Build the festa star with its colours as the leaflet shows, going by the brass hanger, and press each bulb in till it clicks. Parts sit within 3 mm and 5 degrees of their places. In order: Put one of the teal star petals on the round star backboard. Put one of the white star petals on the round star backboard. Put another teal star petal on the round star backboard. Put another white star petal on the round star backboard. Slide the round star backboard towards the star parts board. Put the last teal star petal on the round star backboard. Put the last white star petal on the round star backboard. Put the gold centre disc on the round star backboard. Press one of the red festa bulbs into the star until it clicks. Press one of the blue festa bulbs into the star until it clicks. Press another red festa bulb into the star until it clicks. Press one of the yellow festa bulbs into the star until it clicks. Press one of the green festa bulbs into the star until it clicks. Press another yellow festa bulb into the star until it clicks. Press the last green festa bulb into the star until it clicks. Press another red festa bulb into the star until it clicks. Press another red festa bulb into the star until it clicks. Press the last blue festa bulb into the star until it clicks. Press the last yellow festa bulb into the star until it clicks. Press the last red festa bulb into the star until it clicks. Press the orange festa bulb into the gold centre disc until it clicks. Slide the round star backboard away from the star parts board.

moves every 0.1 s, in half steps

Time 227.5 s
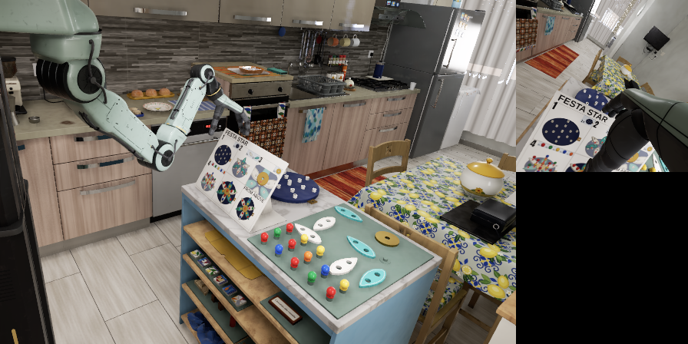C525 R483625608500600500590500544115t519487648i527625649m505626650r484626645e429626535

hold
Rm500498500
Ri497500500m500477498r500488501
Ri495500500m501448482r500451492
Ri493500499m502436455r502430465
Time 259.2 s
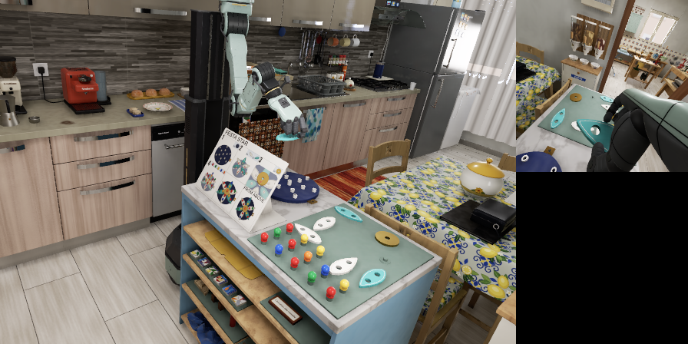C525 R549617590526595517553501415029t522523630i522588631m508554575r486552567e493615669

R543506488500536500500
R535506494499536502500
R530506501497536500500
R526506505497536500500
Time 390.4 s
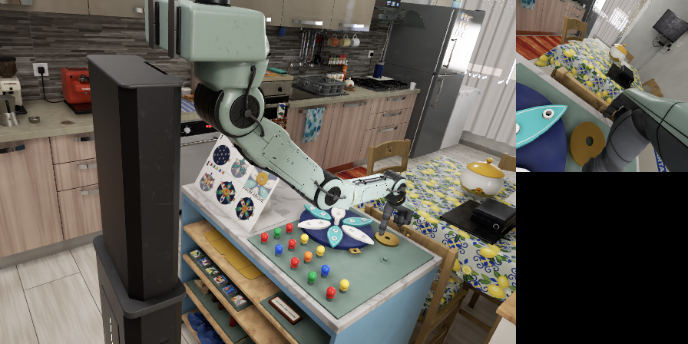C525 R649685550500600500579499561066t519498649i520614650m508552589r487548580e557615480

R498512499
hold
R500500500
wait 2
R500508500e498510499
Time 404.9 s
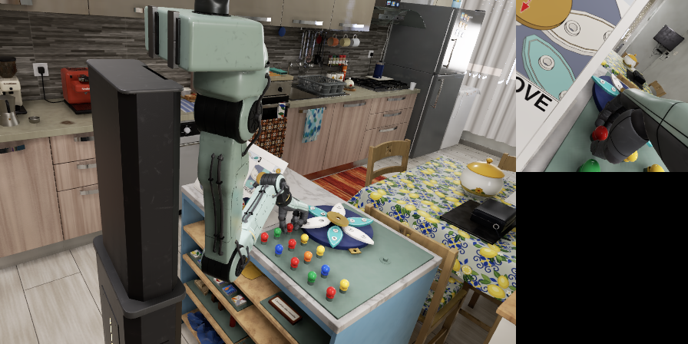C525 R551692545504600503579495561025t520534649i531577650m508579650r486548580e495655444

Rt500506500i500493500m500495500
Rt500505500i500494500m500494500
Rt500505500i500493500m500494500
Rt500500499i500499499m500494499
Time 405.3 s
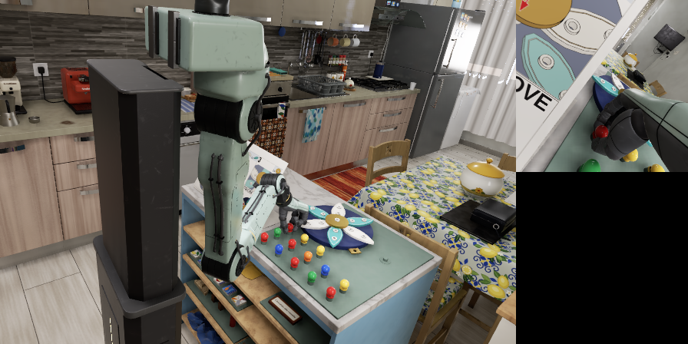C525 R551692545504600503579495561016t519538650i531572651m508572650r486548580e495655444

Rt500500499m500494500
Rt501509498i499494498m500498499r500500499
Rt501515497i499490498m500497498r500500497
R498496499t501517496i499490498m499496497r500500496
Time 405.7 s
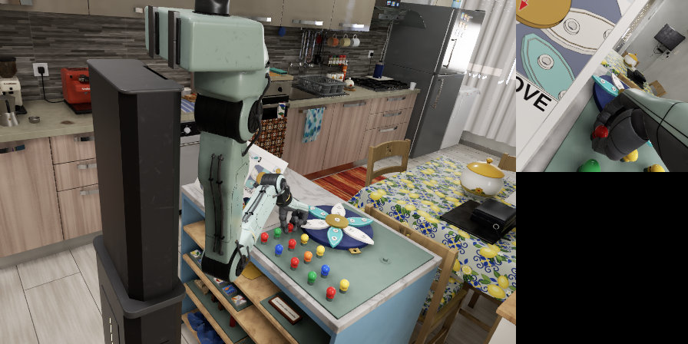C525 R551692545504600502579495561013t519539649i532571651m508571650r486548578e495655444

R500490500m499495497r500500496
R500480500r500500497
R500472500t503514496r500500497
R500464500r500500497
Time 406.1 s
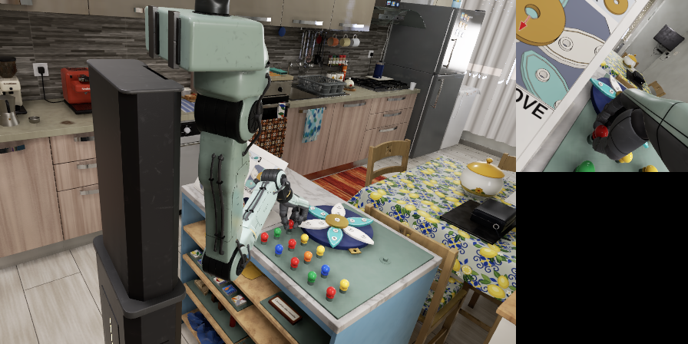C525 R551687545504600502579495561012t518540649i532571651m508570649r486548574e496655445

R500452500r500501497
R512446501i497490497r500501497
R538450497t503515495m500495498r500501497
R567460494500498500500t503515496r500501497
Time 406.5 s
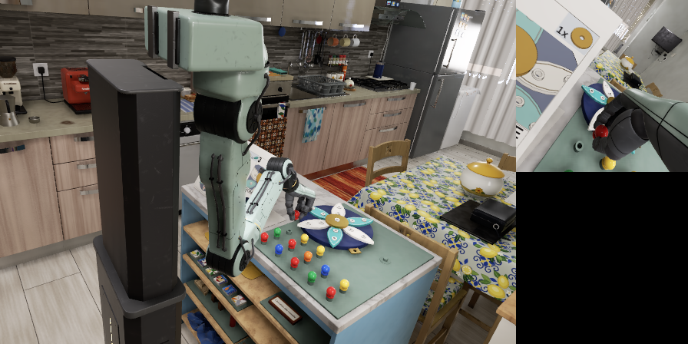C525 R557676544504600503579495561012t519540649i531572651m508570649r486550570e498655449

R588474498
R597488502t503517495i498488496m500494498r500502498
R600494512500498500500t504519494i498487496
R597498524m500493497
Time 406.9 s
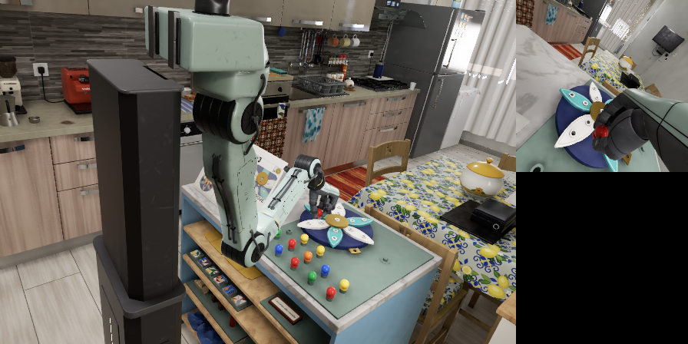C525 R579673546503600503578496562012t519540649i532571651m508570649r486552567e507652457

R592500535501498498500t504520494
R586500548501498498500i497487495
R577498561501498498500
R565500575501498498500
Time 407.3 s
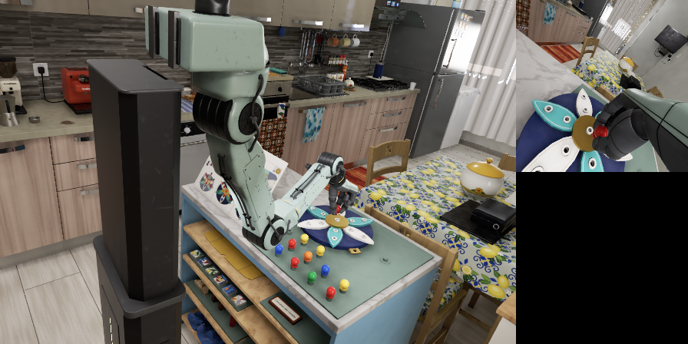C525 R597673558503600503577496564012t519540649i532571651m508569649r486552567e521646470

R554500584501498498500
R541500593502498497500
R529502597502498497500
R520506593
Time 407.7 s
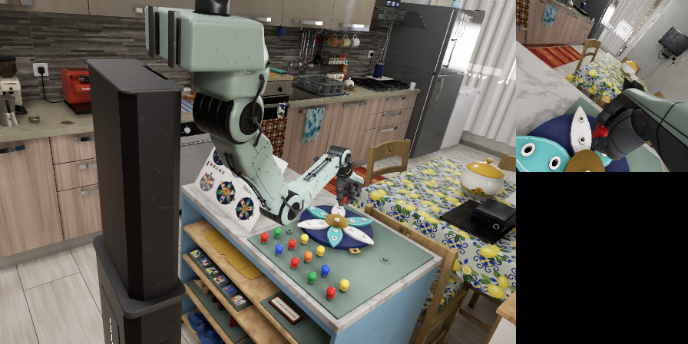C525 R606674578503600502576496565012t519540649i532571651m508569649r486552567e531634485

R511512584502498497500
R505522568
R500530543
R497532522
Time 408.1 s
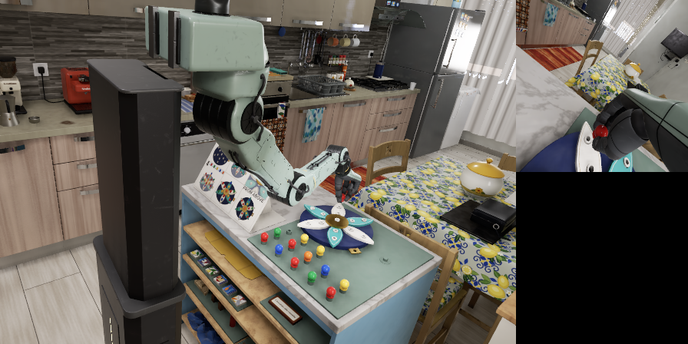C525 R608679590504600502575496566012t519540649i532571651m508569649r486552567e536624496

R496528509
R496520502t504518494i497488496m500495498
Rt504514496i497490497m500496499
hold
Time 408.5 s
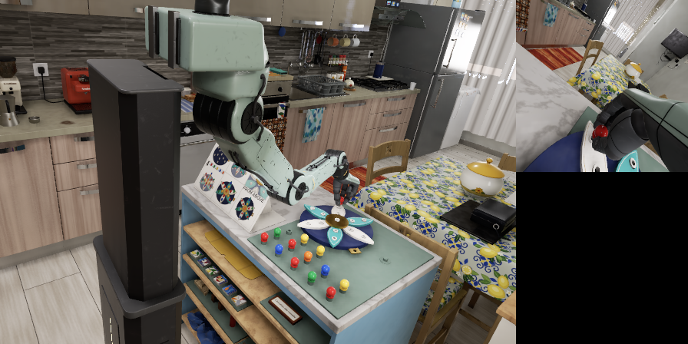C525 R608683591504600503575495566012t519540649i532572651m508570650r486552567e535624496

hold
hold
R500504500
R500506500
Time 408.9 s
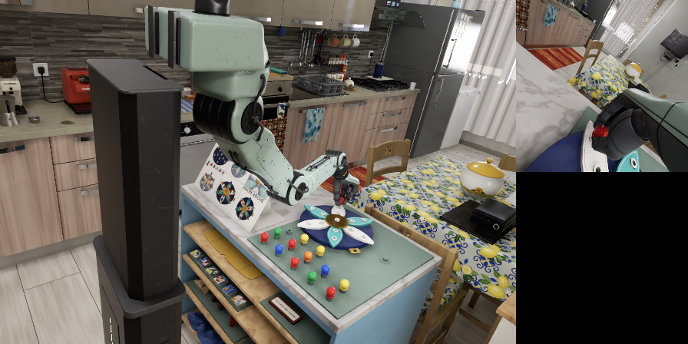C525 R608683591504600503575495566012t520539649i531572651m508569650r486552567e535624496

R501506498
R500506500500498500500
R500508500
R500506500
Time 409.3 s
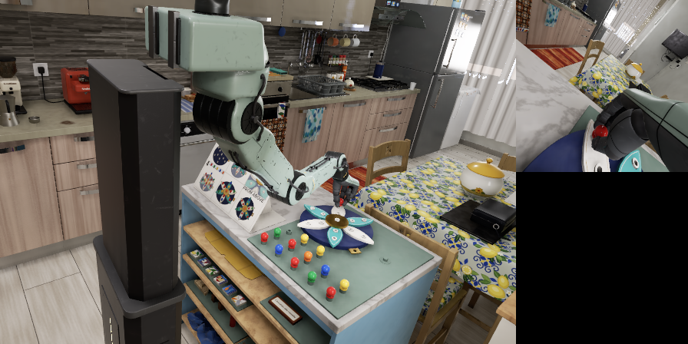C525 R608685591504600503575495566012t520539649i531572651m508569650r486552567e535624496

R500504500
R500502500
hold
hold
R500508500t502515496i498488496m500497498
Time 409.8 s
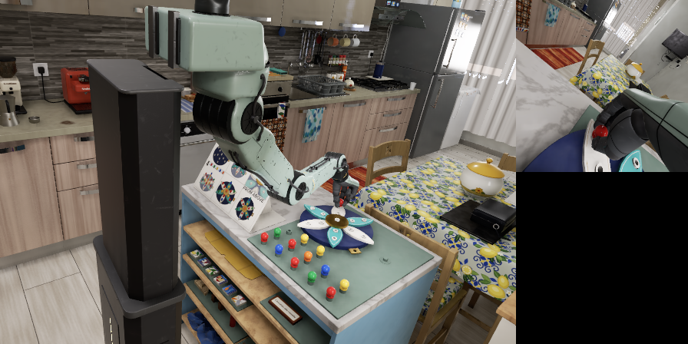C525 R608685591504600503575495566012t520539649i531572651m508569650r486552567e535624496

R500516500
R500522500
R498528499t503516495
R498534499499500502500t503518495i497489496m500496499
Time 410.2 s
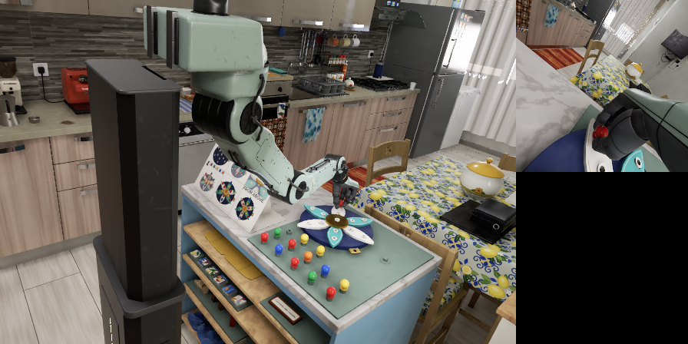C525 R608687591505600504575494566012t519539649i532570651m508569649r486552567e536623496

R500536500t502519494m500494498
R500536500t502520494m500493497
hold
R498524499
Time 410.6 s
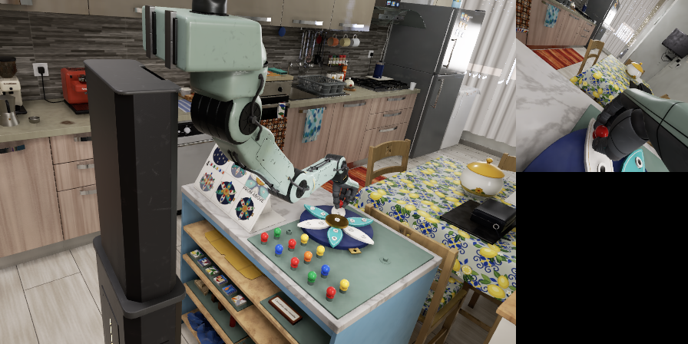C525 R608687591504600504575494566012t518539649i531570650m508569649r486552567e536622497

R498512499
R500502500
R498496499
R498496499
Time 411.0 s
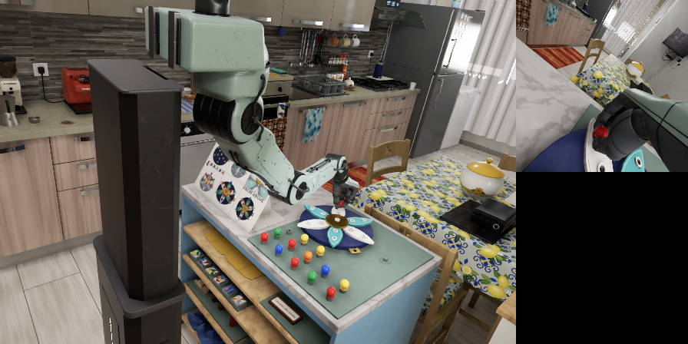C525 R608687591503600503575495566012t518539649i531571651m508569649r486552567e536623496

R500496500t502514496i498491497m500496498
Rt503516496i498490497m500495498
Rt503518494i498489496m499494497
Rt502514496i498491497m500495498
R500498500t501505499i499497499m500498499
Rt500499500i500501500m501500500
Rm500501500
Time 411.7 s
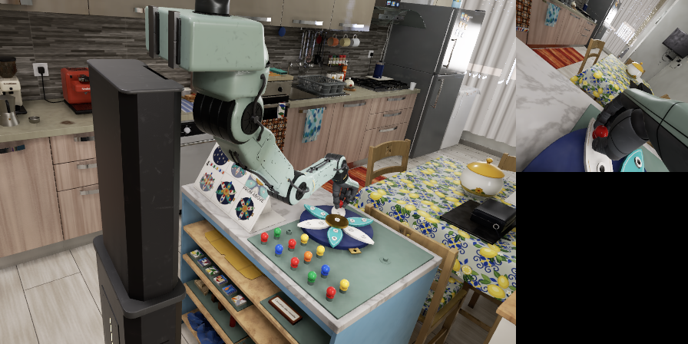C525 R608687591504600503575495566014t519538649i531572651m508570650r486552567e536623496

R500494500t500499500i500501500m500501500
R500484500m500501500
R498472499t500498499i499503499m500503499
R498458496t501495499i499507499m500506499r500499503
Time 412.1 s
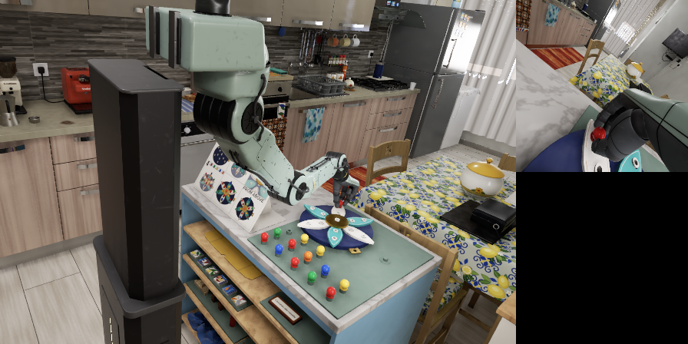C525 R608684591504600503575495566021t518534650i532576651m508574650r486552567e535624496

R496452488t501493499i499509499m500510499r500497507
R488470463500494500500t501495500i500507500m500508501r500497508
R481488439499490502500i500502500r500498508
R477500420499488502500
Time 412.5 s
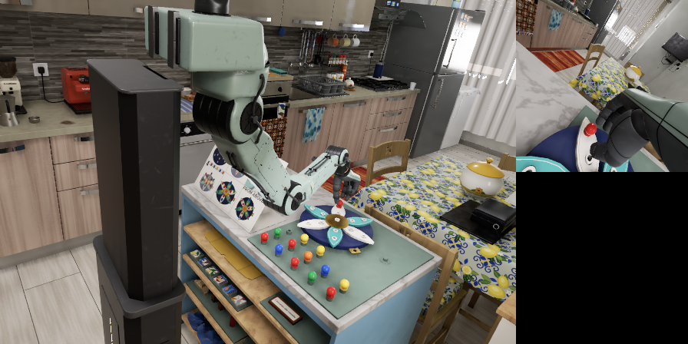C525 R605676583504600504572495569035t519529649i531583650m508583650r487548576e532631489

R475500408499486502500t500501500r500500503
R470502401499486502500r500500502
R470502398499486502500
R471504396499484502500
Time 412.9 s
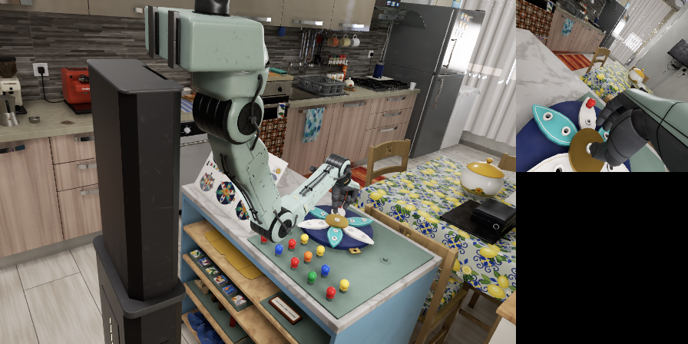C525 R599676562504600505565494576034t519530649i531582650m508583650r487548579e525643472

R472504397499484502500
R470504398496484502500
R470504398496484502500
R470504398499486502500
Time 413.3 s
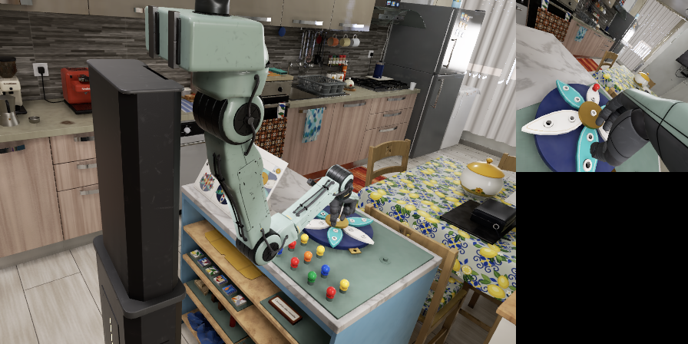C525 R592676539504600505555494584034t519530649i531582650m508583650r486548580e516651457

R470502398499486502500
R471502396498484503500
R471504396498484503500
R470504398499484502500
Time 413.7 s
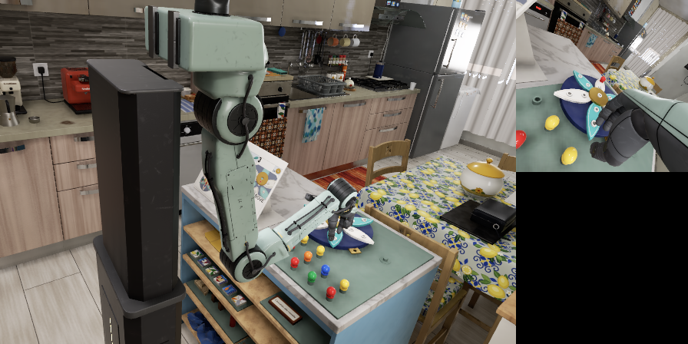C525 R585676517503600505545494589034t519530649i531582650m508583650r486548580e506654444

R470502398497484501500
R472504405496486502500
R476510414498488503500
R481518432498490503500
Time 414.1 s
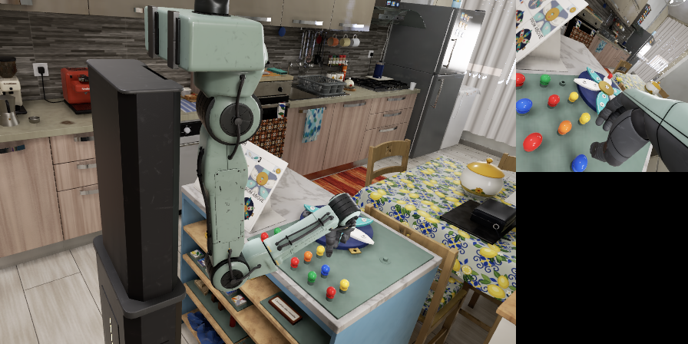C525 R579677496503600506535494594034t519530649i531582650m508583650r487548580e497656437

R486528450498492503500
R491528470497496501500
R496526488
R499518497
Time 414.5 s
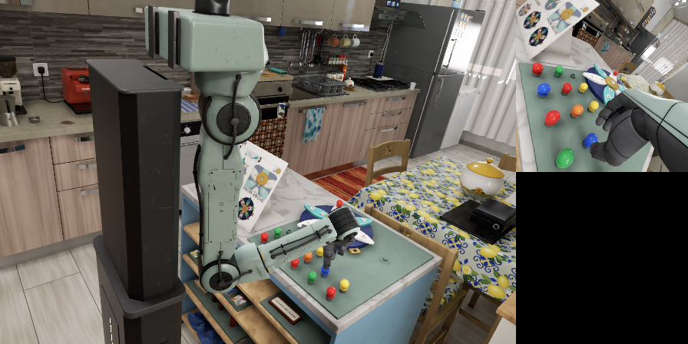C525 R577682488502600505531495595034t519530649i531582650m508583650r486548580e492656436

hold
hold
R500502500
R500514500
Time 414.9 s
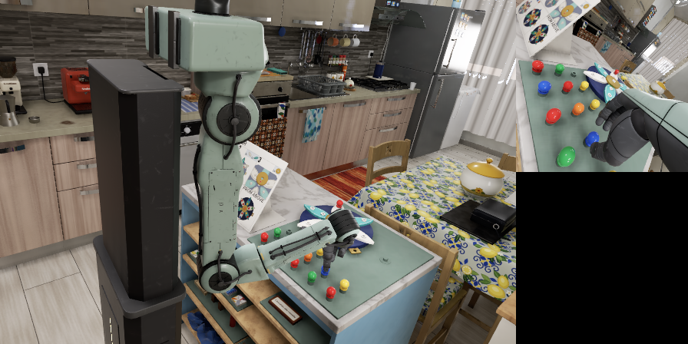C525 R577684488502600505531495595034t519530649i531582650m508583650r486548580e492656436

R498528499
R498534499
R500532500
R500524500
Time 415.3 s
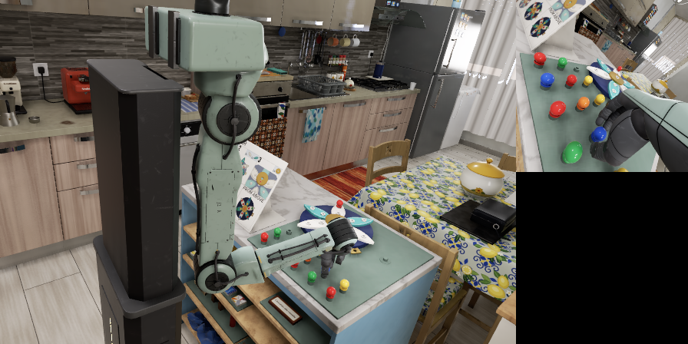C525 R577691488501600504531495595034t519530649i531582650m508583650r487548580e490656435

R500514500
R500506500
hold
hold
Rt500504500i500496500m500496500
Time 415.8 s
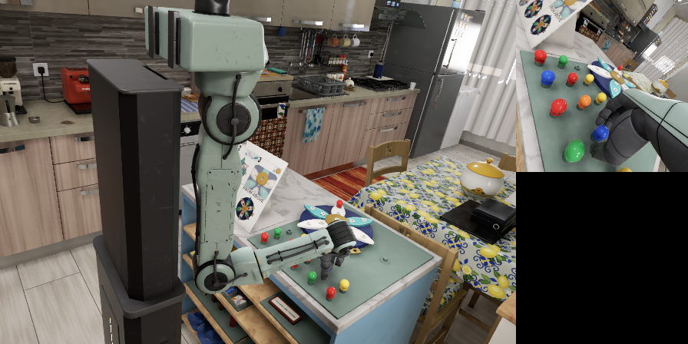C525 R577692488502600504531495595033t519530649i531582650m508583650r487548580e490656435

Rt500505500i500495500m500494500
Rt500505500i500494500m500494500
Rt500504500i500494500m500494500
Rt500504500i500494500m500494500
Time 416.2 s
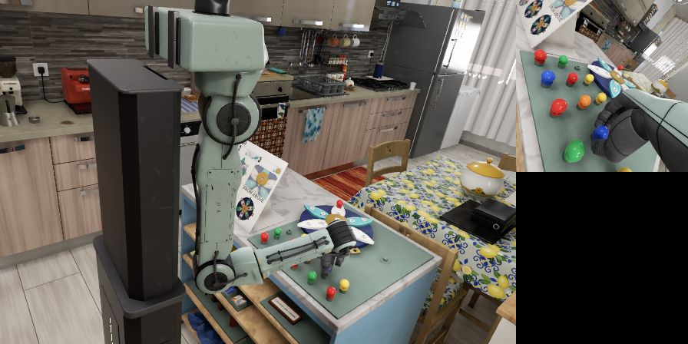C525 R577692488502600504531495595020t519536649i531575650m508575650r487548580e490656435

Rt500504500i500494500m500494500
Rt500504500i500494500m500494500
Rt500503499i500498499m500498499
Rt501510497i499496498m499496497r500501498
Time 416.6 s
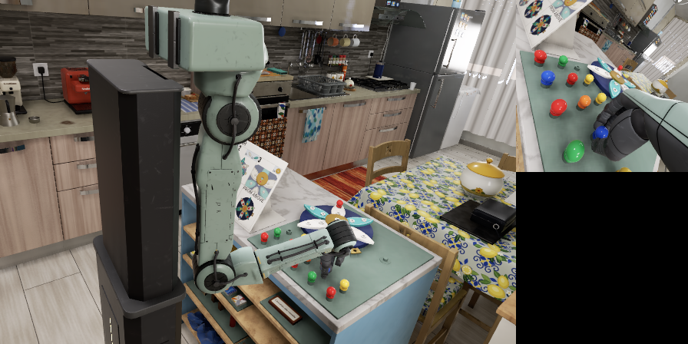C525 R577692488502600505531495595015t519537649i531571650m508571651r486548580e490656435

Rt502517495i498493497m499493496r500500496
R500496500t502518494i498492497m499492496
R500488500i498490497m500492497r500500497
R500478500r500500497
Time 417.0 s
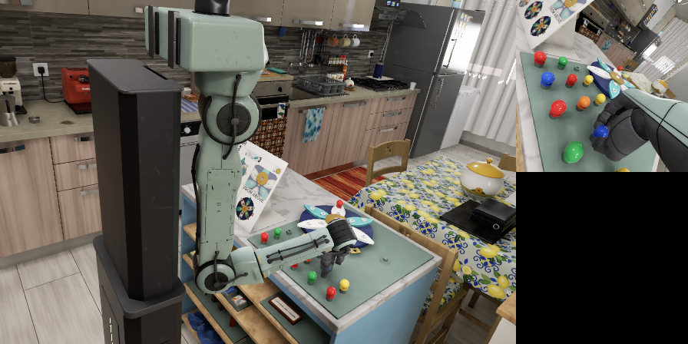C525 R577690488502600504531495595012t520540648i530572650m508570650r486549575e490656435

R500470500r500500497
R502462501t501516495r500501497
R505452503r500501497
R512448518500504500500
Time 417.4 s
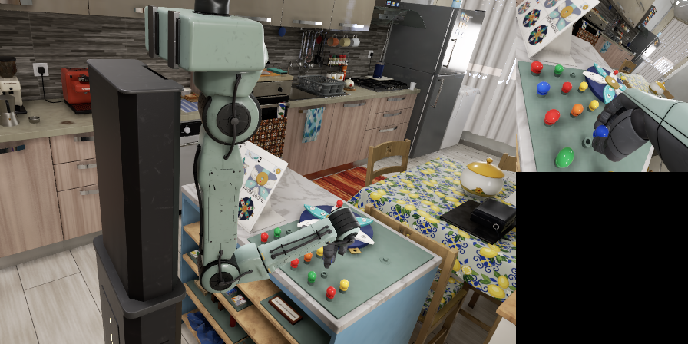C525 R577681489502600504532495595012t520540648i531571650m508570650r486549571e493656436

R527452542500508500500r500501497
R540462563501512503500
R550476577502516501500
R553488583500518500500r500501498
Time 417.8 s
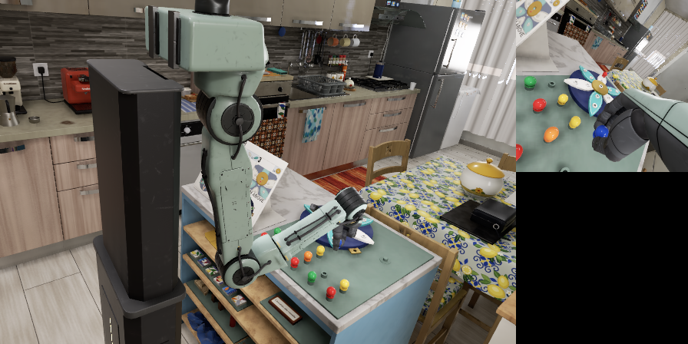C525 R587674504501600504542496591012t520540648i531571650m508570650r486550569e504655441

R553496583500518500500
R554498584501518498500
R554500584502520497500
R554500584502520497500
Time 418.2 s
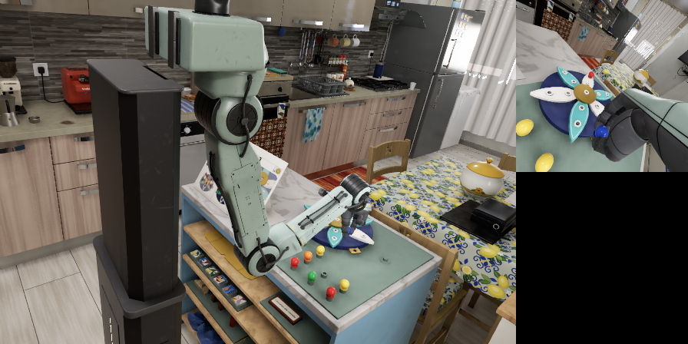C525 R599674522502600504555496584012t520540648i531571650m508570650r486551567e516652450

R554500584501518498500
R554500584501518498500
R554500582502520497500
R554500582502520497500
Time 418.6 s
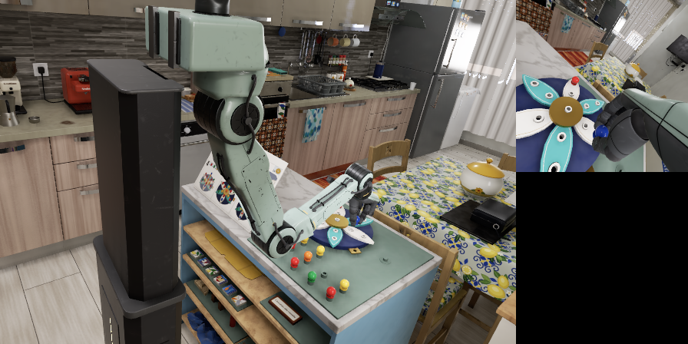C525 R611673541502600503566496575012t520540648i531571650m508570650r486551567e527646462

R554500584501518498500
R554500584501518498500
R554502582502518497500
R550508577502516497500
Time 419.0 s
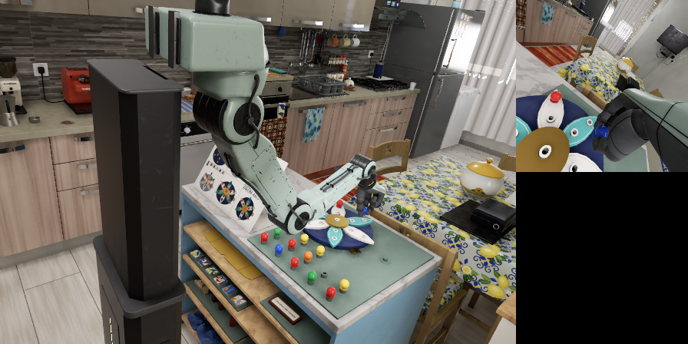C525 R623674560502600503576496565012t520540648i531571650m508570650r486551567e538635476

R543514565501516496500t500516495
R533524548501512496500
R518536527501506498500
R508536510
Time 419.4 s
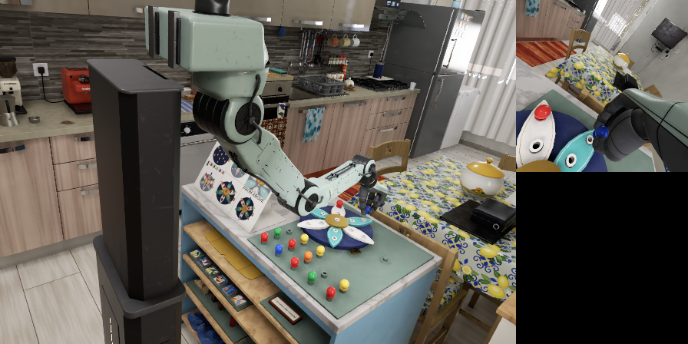C525 R629680569503600502580496560012t519540648i531571650m508570650r486551567e544626486

R503528502
R501518498
R499508497501502498500
hold
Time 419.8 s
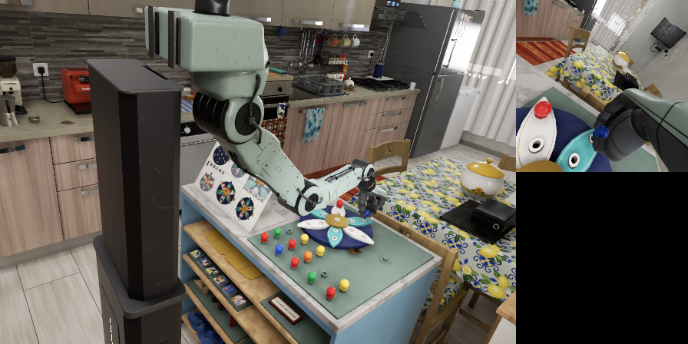C525 R629683570504600503581495559012t519540648i531571650m508570650r486551567e544626486

hold
hold
R501504498
R501506498
R500506500
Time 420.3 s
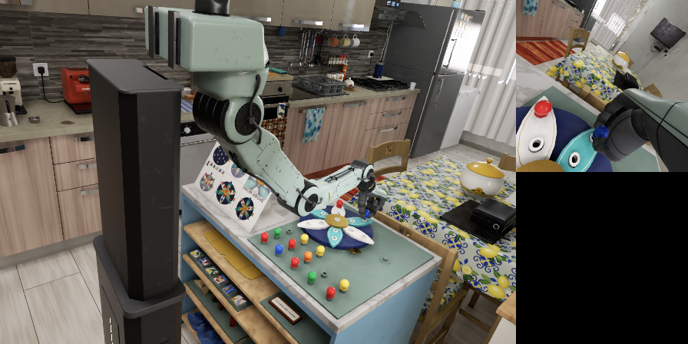C525 R629683569504600503581495559012t519540648i531571650m508570650r486551567e544626486

R500506500
R498508499
R498508499
hold
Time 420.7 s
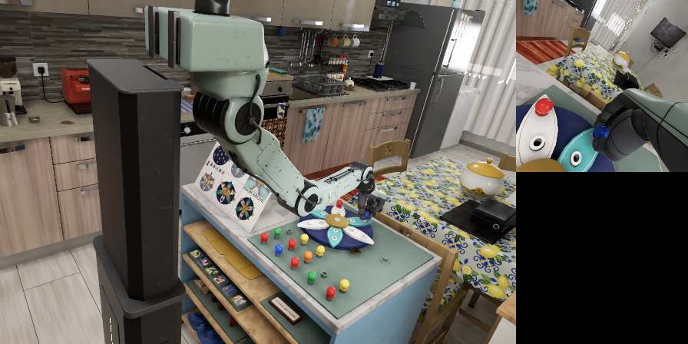C525 R629685569504600503581495559012t519540648i531571650m508570650r486551567e544626486

hold
R500500500
hold
R500502500
R500508500
R500514500i498489496
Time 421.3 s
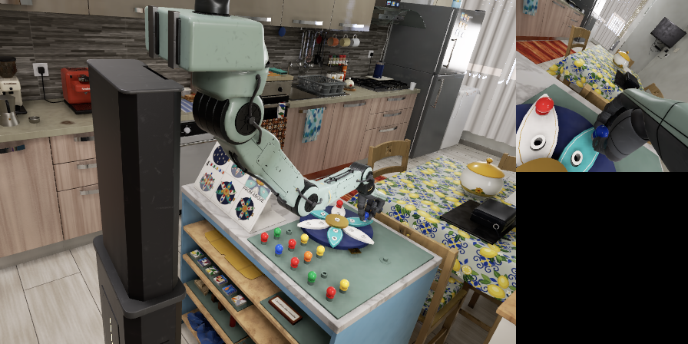C525 R629686569504600503581495559012t519540648i531571650m508570650r486551567e544626486

R500520500
R499528497
R499534497
R499536497
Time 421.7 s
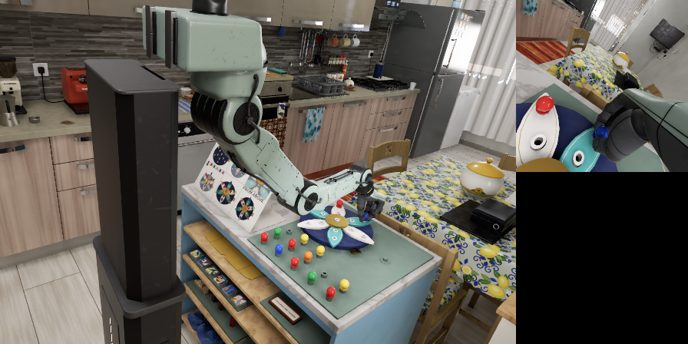C525 R629687570505600504581494559011t519539648i530570650m508569649r486551567e544625487

R499536497t502517495i499492497m500493497
R499534497
R499522497
R498510499
R498502499
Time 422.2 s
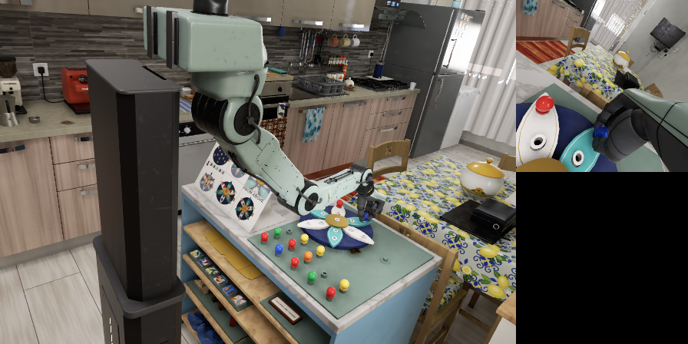C525 R629687570504600503581495559011t519539648i531570649m508569649r486551567e544625486

R499496497
R499494497
hold
hold
R500498500t501508498i499495499m500496499
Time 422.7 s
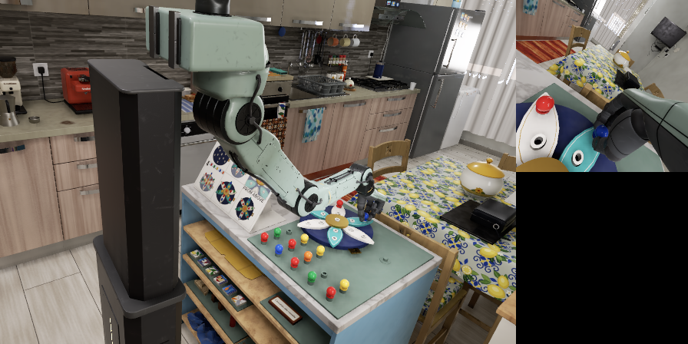C525 R629687569504600503581495559012t519540648i531571650m508570649r486551567e544626486

Rt500500499i500499500m500499500
Rt500499500i500501500m500501500
R500494500
R498484499i500501500m500501500
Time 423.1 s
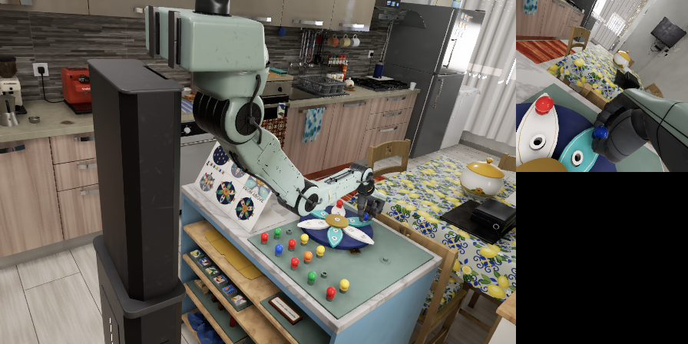C525 R629686569504600503581495559017t519537648i532573650m508572650r486551567e544626486

R498472499t500500499i500501500m500501500
R497456498t500496500i499504499m500504499r500500501
R492448494t500493500i499508499m500510499r500498506
R467466478500506500500m500510499
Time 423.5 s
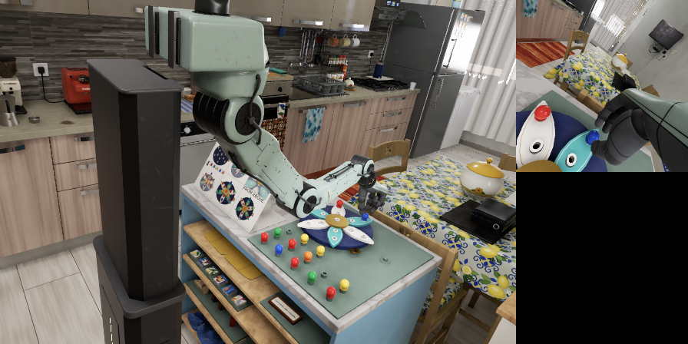C525 R627677568504600504581494558029t519532648i531580650m508580649r486550571e543627485

R442488464500512500500t500497500m500506500r500499506
R425500454499514502500i500501500m500501500r500499507
R415502448499516502500
R412504444497516501500
